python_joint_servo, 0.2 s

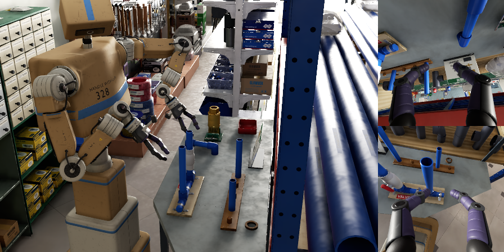R joints 10 9 -32 137 -37 -101 145, 379 -123 1108, 71 10 -69, 22 -97 9, 41, tips 0 -30 146, 0 27 147. L joints 85 52 -124 137 -51 -67 62, 353 301 1019, 63 2 -78, 9 99 10, 50, tips 0 34 146, 0 -33 146. Torso joints 672. Base. Camera 971 -1504 1899, -31 86 -41, 94 33 -1
right.servo_j([0.177, 0.161, -0.558, 2.399, -0.637, -1.766, 2.524])
right.gripper.move(0.041)
right.move_thumb(0.000, -0.030, 0.146)
right.move_index(0.000, 0.027, 0.147)
left.servo_j([1.485, 0.903, -2.162, 2.389, -0.884, -1.168, 1.077])
left.gripper.move(0.050)
left.move_thumb(0.000, 0.034, 0.146)
left.move_index(0.000, -0.033, 0.146)
torso.move(0.672)
base.move(0.000, 0.000, 0.000)

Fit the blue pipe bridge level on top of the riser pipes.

right.servo_j([0.104, 0.259, -0.489, 2.404, -0.624, -1.707, 2.489])
right.gripper.move(0.054)
right.move_thumb(0.000, -0.036, 0.146)
right.move_index(0.000, 0.035, 0.146)
left.servo_j([1.365, 0.997, -2.205, 2.349, -0.582, -1.273, 0.719])
left.gripper.move(0.049)
